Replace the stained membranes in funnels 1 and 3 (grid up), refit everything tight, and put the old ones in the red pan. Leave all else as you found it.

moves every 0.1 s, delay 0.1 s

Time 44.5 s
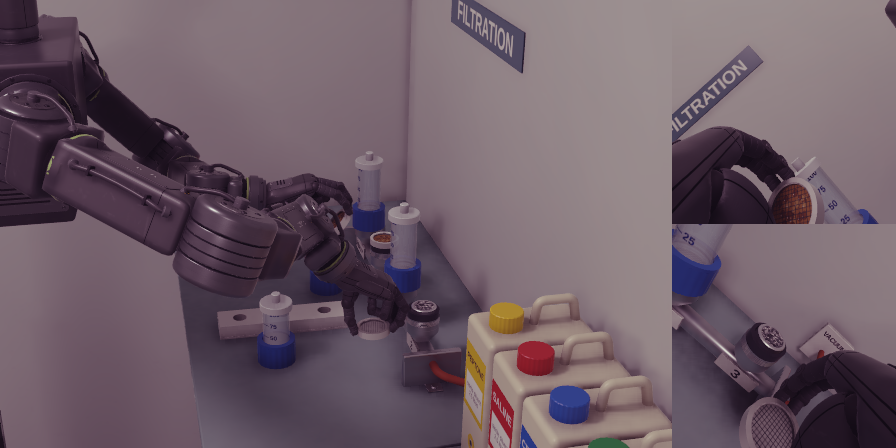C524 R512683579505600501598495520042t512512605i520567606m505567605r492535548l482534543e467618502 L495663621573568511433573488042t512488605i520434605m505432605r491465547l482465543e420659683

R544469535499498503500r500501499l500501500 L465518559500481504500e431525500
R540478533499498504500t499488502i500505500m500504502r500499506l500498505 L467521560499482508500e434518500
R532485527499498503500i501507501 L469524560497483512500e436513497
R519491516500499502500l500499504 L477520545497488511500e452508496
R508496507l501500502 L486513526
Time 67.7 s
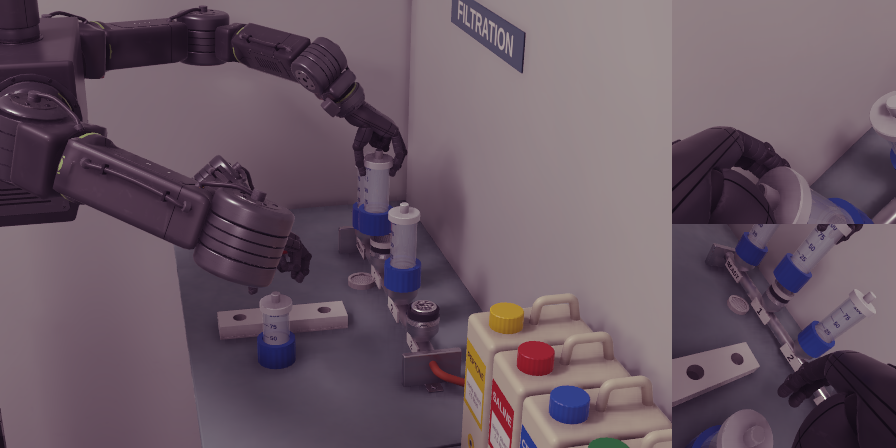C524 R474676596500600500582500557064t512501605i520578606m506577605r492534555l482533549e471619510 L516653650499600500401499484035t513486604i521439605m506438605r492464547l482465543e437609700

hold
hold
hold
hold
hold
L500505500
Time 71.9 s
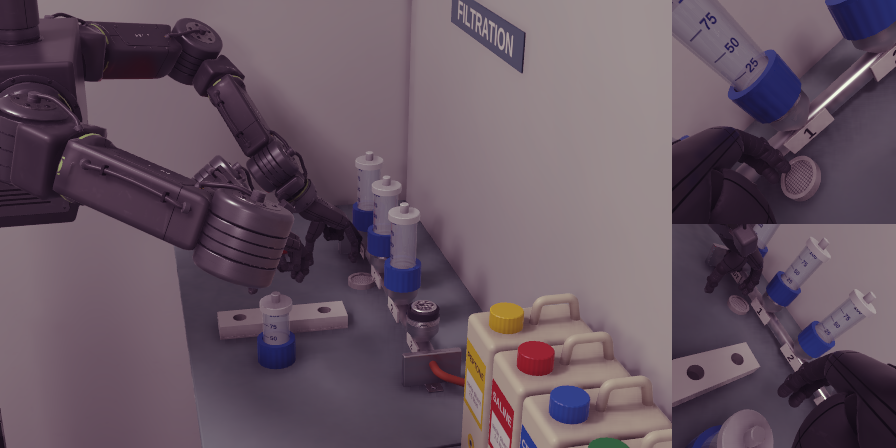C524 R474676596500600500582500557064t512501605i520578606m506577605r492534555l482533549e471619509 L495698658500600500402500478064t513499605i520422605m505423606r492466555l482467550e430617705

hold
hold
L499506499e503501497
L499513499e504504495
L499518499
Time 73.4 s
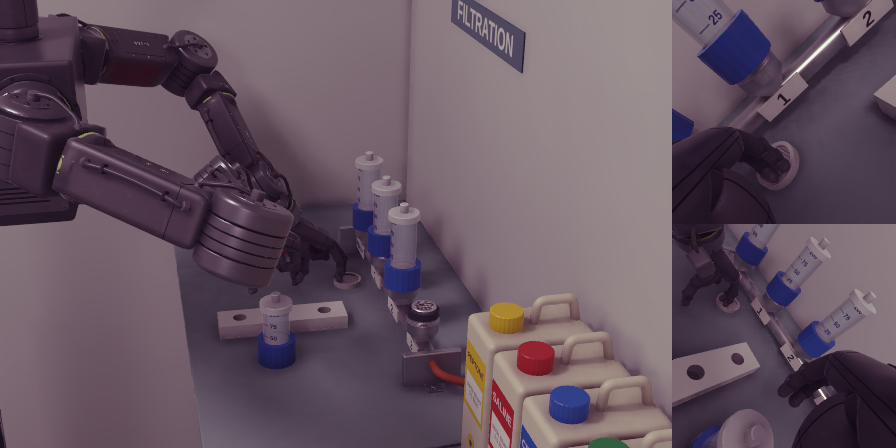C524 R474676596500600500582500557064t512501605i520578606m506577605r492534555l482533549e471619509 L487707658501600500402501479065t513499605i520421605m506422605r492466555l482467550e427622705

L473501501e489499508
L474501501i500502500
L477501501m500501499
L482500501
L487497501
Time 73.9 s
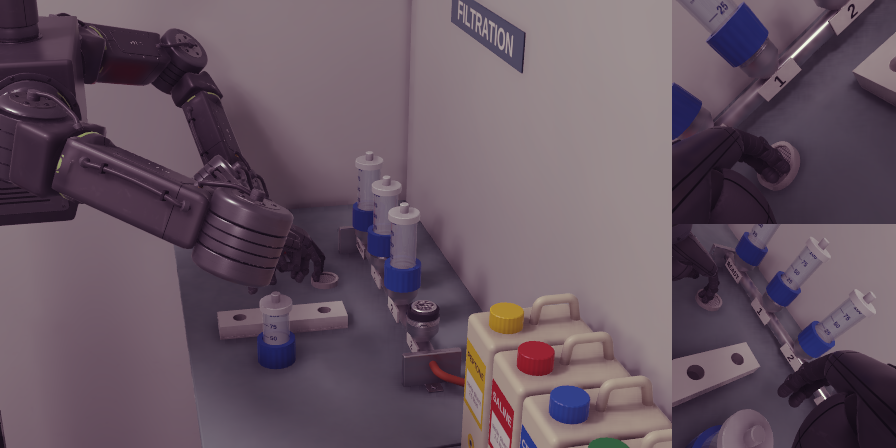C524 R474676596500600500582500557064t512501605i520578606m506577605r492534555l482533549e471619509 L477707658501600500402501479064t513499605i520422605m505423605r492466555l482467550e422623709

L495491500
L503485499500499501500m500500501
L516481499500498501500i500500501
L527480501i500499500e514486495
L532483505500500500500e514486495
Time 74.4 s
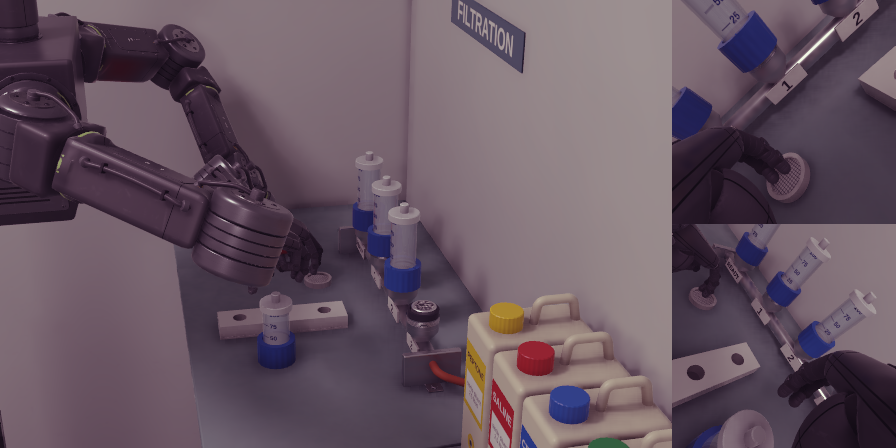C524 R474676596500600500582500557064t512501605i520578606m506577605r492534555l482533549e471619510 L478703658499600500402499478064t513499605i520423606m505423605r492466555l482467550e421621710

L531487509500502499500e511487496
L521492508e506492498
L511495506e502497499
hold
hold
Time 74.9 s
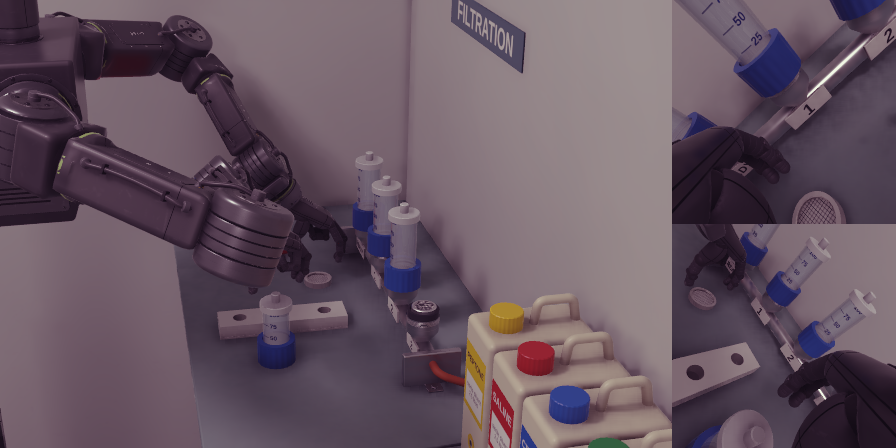C524 R474676596500600500582500557064t512501605i520578606m506577605r492534555l482533549e471619509 L488699661500600500402500480064t513499605i520423605m505423605r492466555l482467550e425616709

hold
hold
L500507499
L500515499
L500522499
L499525500t500497500i500504500m500503500
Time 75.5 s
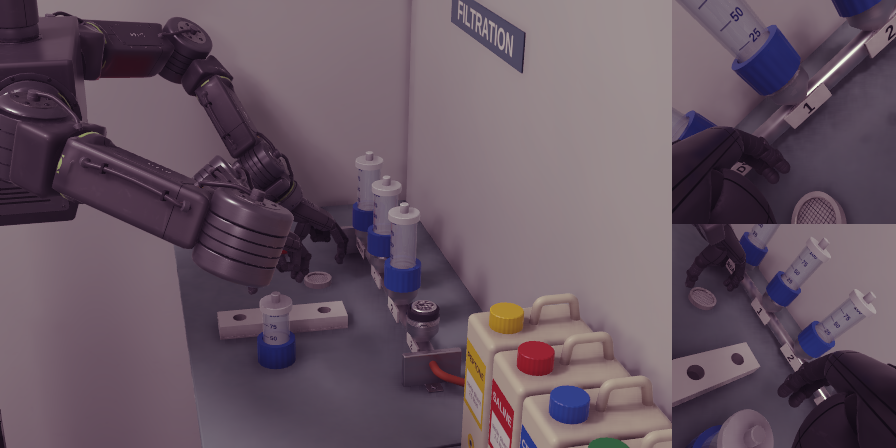C524 R474676596500600500582500557064t512501605i520578606m506577605r492534555l482533549e471619509 L488700661500600500402500480064t513499605i520423605m505423605r492466555l482467550e425618709

L499521499t500492500i500509500m500508500
L499516500t500488500i500513500m500512500
Lt500489500i500505500m500510500
Lt500497500i500505500
L499501499t500497500i500502500m500502499
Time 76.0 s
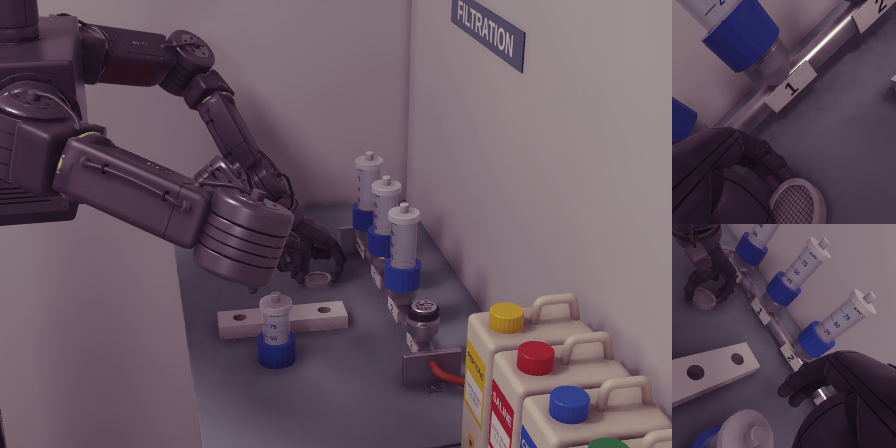C524 R474676596500600500582500557064t512501605i520578606m506577605r492534555l482533549e471619510 L488709661500600500402500480045t513490605i520433605m505433606r492466555l482467550e426623707

Lt500488499i500506500m500505499r500500498l500500499
Lt501479497i499508499m500508498l501500498
Lt501478496i499509499m500509498r500500497
L499498500t502478495i499511498m500512497l501500498
L499495499i499512498r500500498l500500498
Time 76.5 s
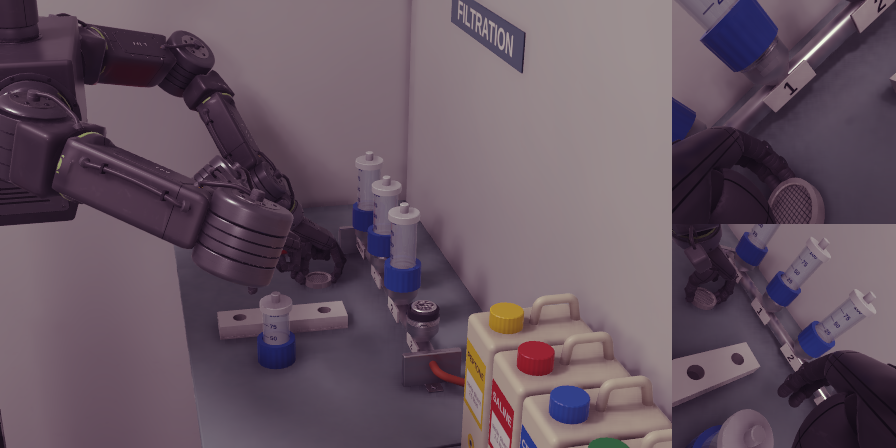C524 R474676596500600500582500557064t512501605i520578606m506577605r492534555l482533549e471619510 L488709661500600500402500480042t513488605i520435605m505433605r492466553l483467548e426623706

L500486496500501500500r500500498l500500498e504491500
L501477491500502500500m499512497r500500498l500500498e505485501
L503467480500505500500e510481498
L505460469500508501500r500500498l500499498
L506456458500511501500
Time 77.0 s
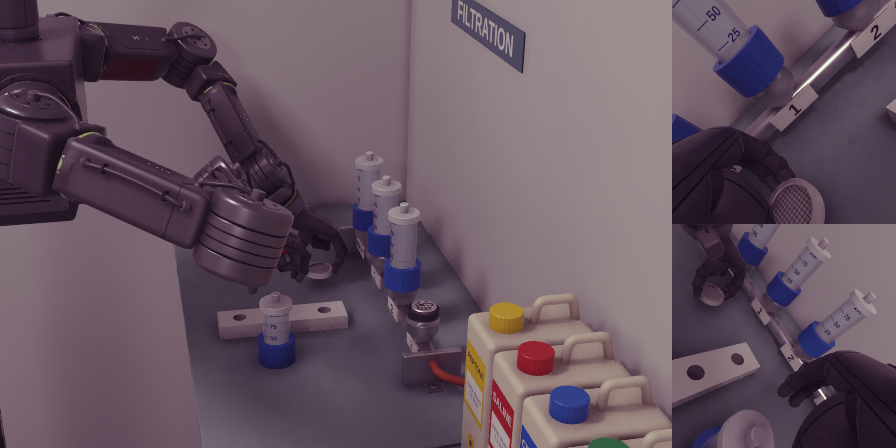C524 R474676596500600500582500557064t512501605i520578606m506577605r492534555l482533549e471619509 L489703659500600500402500482042t513488604i520435605m505434605r492466550l482467545e427619707

L507455452500513501500
L508455448500514501500t501478496r500499499l500499499e526477480
L508456447500514501500e527477477
L510458446500514500500e527476475
L511460445500515500500i499511498r499499499e528477470
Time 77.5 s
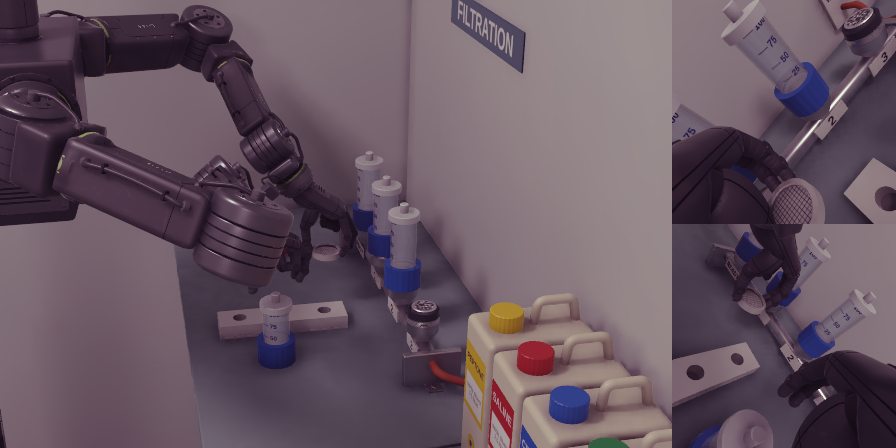C524 R474676596500600500582500557064t512501605i520578606m506577605r492534555l482533549e471619510 L493683638499600500400499501042t513489604i520435605m505434605r492465548l482465543e436610701

L514463443500515500500
L517466443500515500500
L523472443500514500500
L530478445500513500500e526490454
L538487448499512500500e524497452
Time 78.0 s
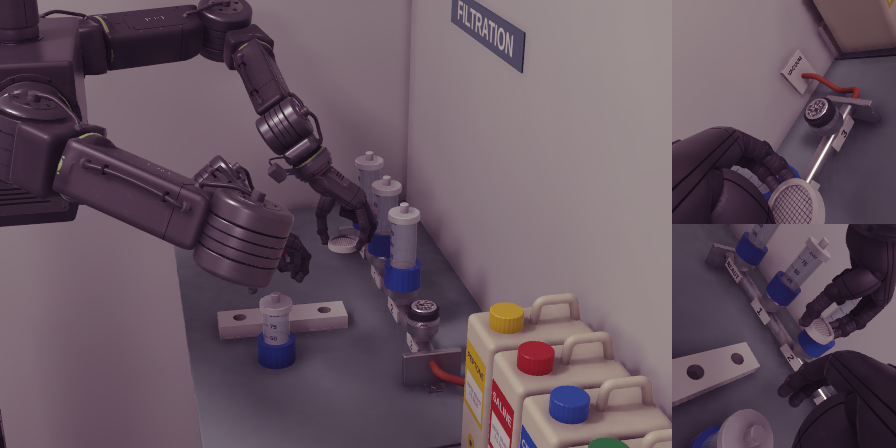C524 R474676596500600500582500557064t512501605i520578606m506577605r492534555l482533549e471619510 L501669614498600501402498522042t513489604i520435605m505434605r491465547l482465543e448602687

L545495453499510499500e522504449
L550505459499508499500e519512447
L552511466499507498500e516518446
L549515474499505498500e511520450
L542514482
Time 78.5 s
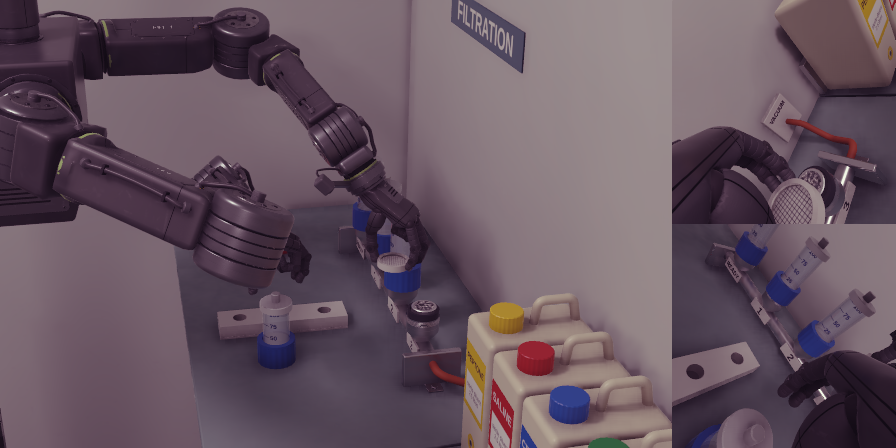C524 R474676596500600500582500557064t512501605i520578606m506577605r492534555l482533549e471619510 L521669596498600501406498535042t513489604i520435605m505434605r491465547l482465543e457603666

L527510490499502498500
hold
L504502501
hold
hold
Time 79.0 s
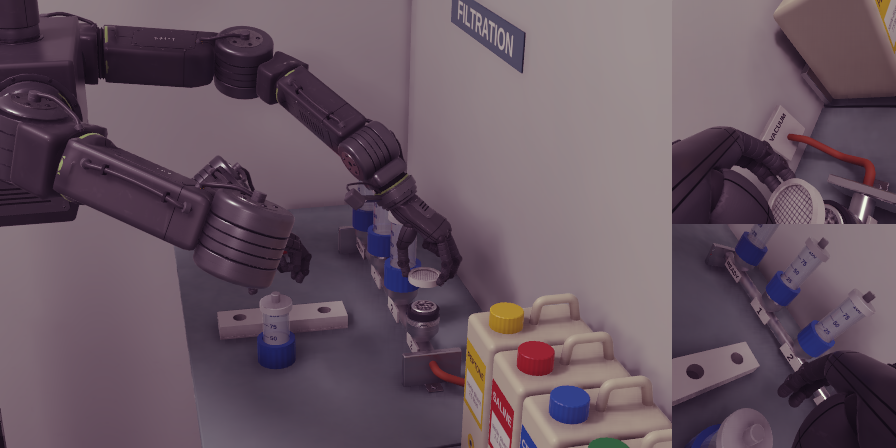C524 R474676596500600500582500557064t512501605i520578606m506577605r492534555l482533549e471619510 L530672592499600500407499537042t513489604i520435605m505434605r491465547l482465543e459608655

L499500501
L499504500
L498511499
L498518499
L498524500e498522494
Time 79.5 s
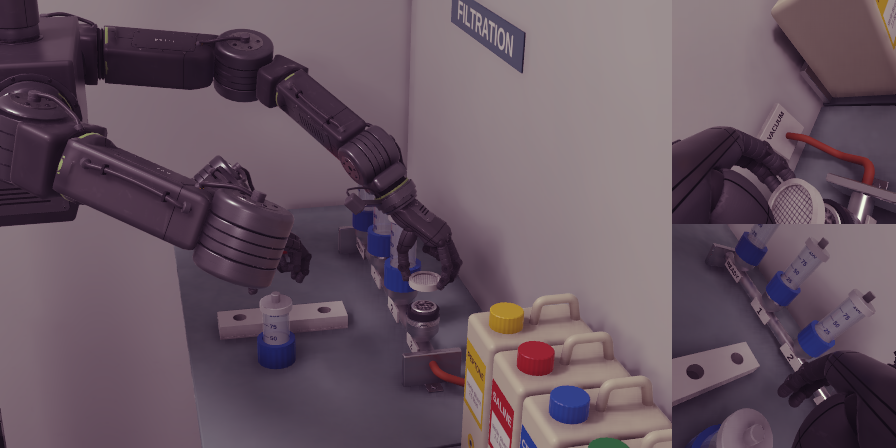C524 R474676596500600500582500557064t512501605i520578606m506577605r492534555l482533549e471619509 L530675592500600500407500537042t513489604i520435605m505434605r491465547l482465543e459609654

R499503501 L498525500e497525494
R498511501 L498522500e496524495
R498520501 L498515500t500489499i499506499m500506499e496519497
R498529500 L498509501t500499500i500501500m500501500e498514497
R498531500 L498504501t500501500i500499500m500499500e498509499
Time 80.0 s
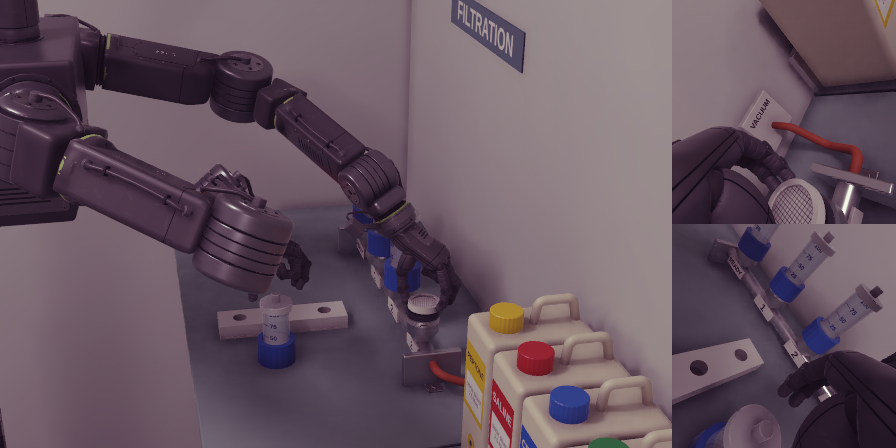C524 R474681596500600500582500557064t512501605i520578606m506577605r492534555l482533549e471621510 L530683592500600500407500537043t513490604i520435605m505434605r491465547l482465543e457618653

R498529500 Lt500501500i500498500m500498500e499505499
R498522500t500505500i500496500m500494500l501499501 Lt500501500i500497500m500497500
R499514501t500511500i500491500m500489500 Lt500502500i500497500m500497500e499505499
R499508501t500511500i500490500m500488500 L498494501t500505500i500494500m500494500r500500501l500500501
Rt500511500i500490500m500488500 L498487501t500506500i500492500m500494500r500502503
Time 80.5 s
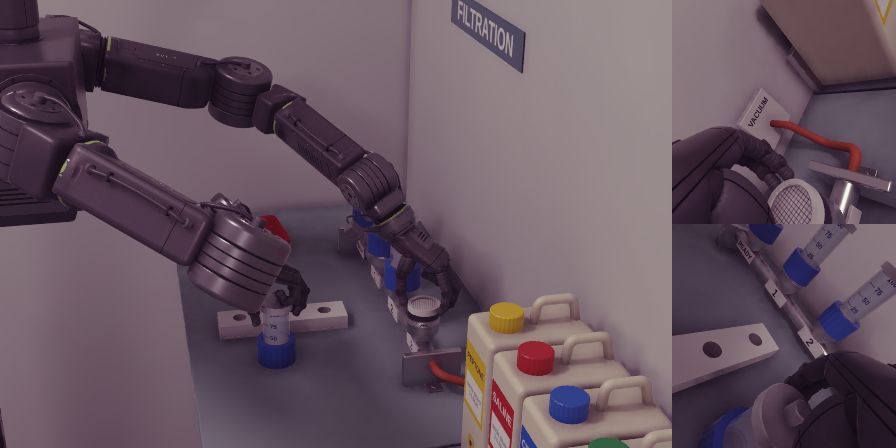C524 R474691596500600500582500557050t512508605i520571606m506570605r492534555l482533550e469627511 L530684592500600500407500537049t513493604i520431605m505430605r491465547l482465543e457620653

Rt500510500i500489500 L494480502500499500500t500504500i500494500r500501505l500502504
Rt500508500i500495500m500495500 L486475505500498500500l500501503
Rt501502499i500498499m500498499 L473477510500496499500r500500502
Rt502510498i499494499m499494498r500500498l500501498 L459483517500493499500r500500502l501501503
Rt502518496i499490498m499491497l500500498 L449490525500491500500
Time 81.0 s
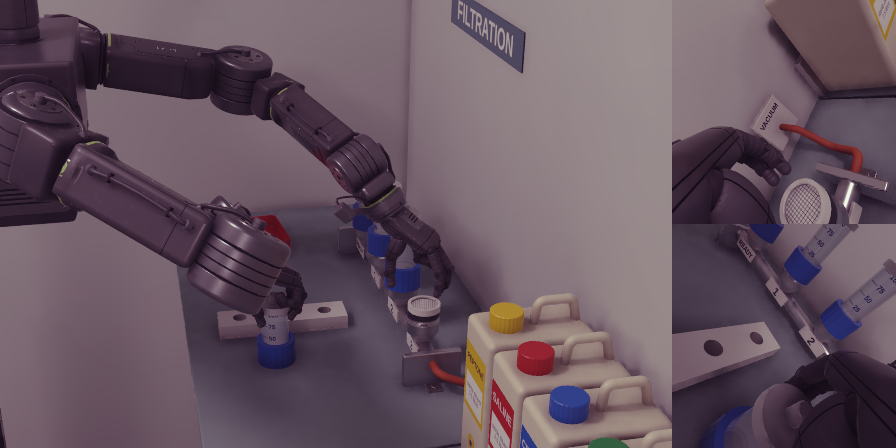C524 R474691596500600500582500557036t512514605i520564606m506562605r492534555l482533550e469627511 L525677593500600500406500535060t512497604i520425605m505425605r491466552l481466547e457617658

Rt502521495i499489498m499490497r500500497l501500498 L443495533500489500500r500500502
Rt501522495i499488498m500489497l501500498 L443499540500487500500r500500502l500500501
R499498501i499487498r500500498 L446502546500486501500l500500501e478500551
R499494500t500515497i500491498m500493498r500500498l500500498 L453503552500485501500e475501549
R499489500t501515497r500500498l500500498 L461504558500484501500e472500548
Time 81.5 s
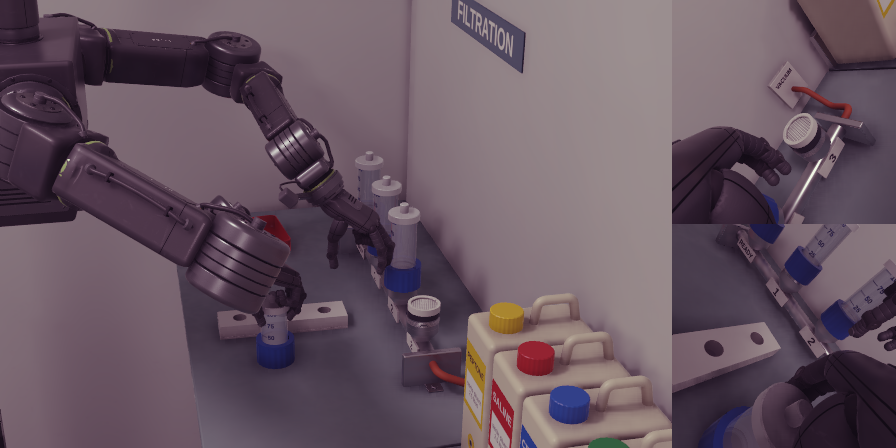C524 R474691596500600500582500557034t512515604i520563606m505560605r492534552l483533547e469627511 L503675608501600500402501518060t512498604i520425605m505425605r491466555l482467550e451616679

R500480500r500500498 L468505562500484501500e468500548
R502471500500501500500r500500498l500500498 L475505566500484501500e465499546
R508463500500502500500 L481505568500485501500e463497543
R517460500500504500500t502518496i499490498m500492497r500501498l500501499 L487505569501485501500
R528459499500506500500t502520495i498489498m500491497l500501499 L491505564501486501500
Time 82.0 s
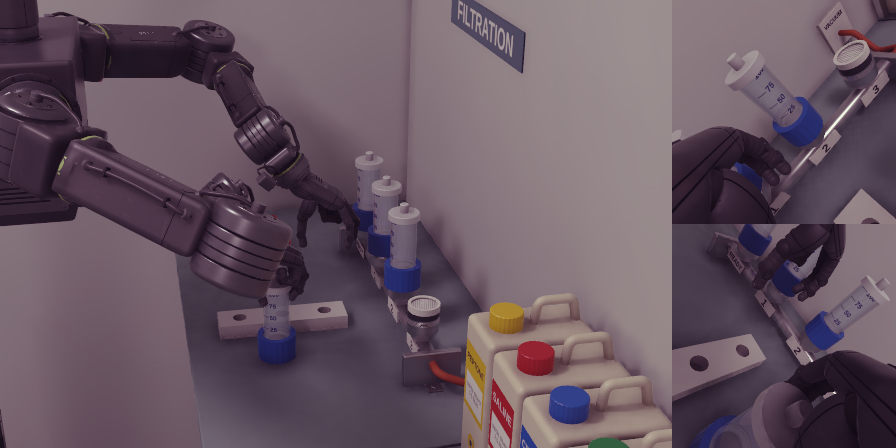C524 R475681596500600500583500555034t512515604i520563605m505560605r492534549l482533544e470622510 L492677634501600499400501496060t512498604i520425605m505425605r491466555l482467550e437615699

R537461498500508500500t502522495i498488498m500490497 L495504556501488501500
R543462498500510500500r500501499l500501499 L497503542500491501500
R546463497500510500500e505474502 L498501524
R548464497500510499500
R549465497500510499500e506472507
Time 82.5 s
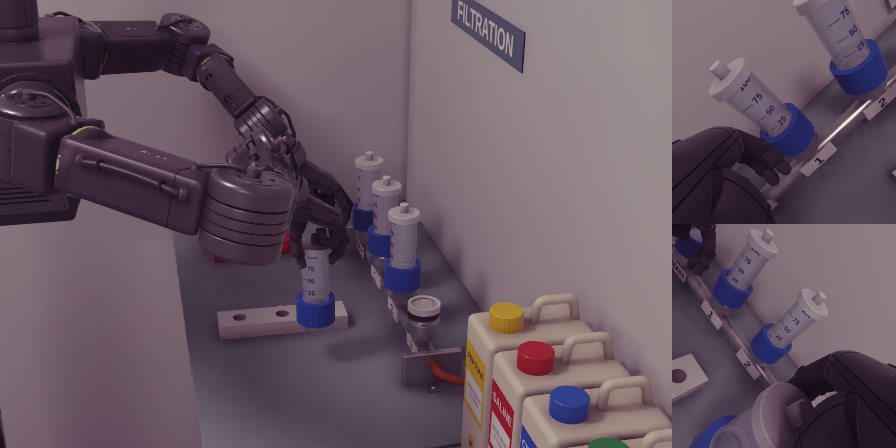C524 R492665596499600500589501545034t512515604i520563605m505560605r492535547l482535543e472612509 L490679653500600499402500482060t512498604i520425605m505425605r491466555l482467550e425615709

R551468497500510499500r499501499e506472508
R552471496500510499500e506476510
R554477495500510499500e505484512
R555484494500509500500e506492514
R552491494500509500500e506498514
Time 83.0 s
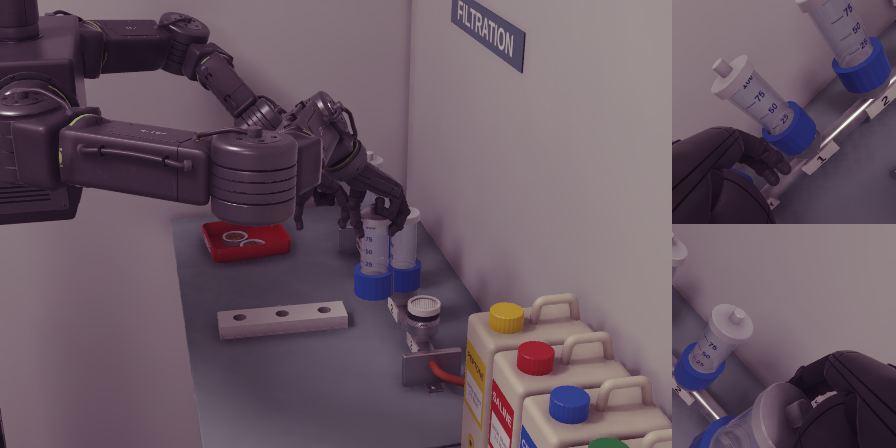C524 R512654595500600500594500533034t512515604i520563605m505560605r491536547l482535543e474602512 L490679653500600500402500482060t512498604i520425605m505425605r491466555l482467550e425614709

R547497493500507499500e506501515
R534501495501505499500e505500513
R519502496e503502507
hold
R501500499500501499500
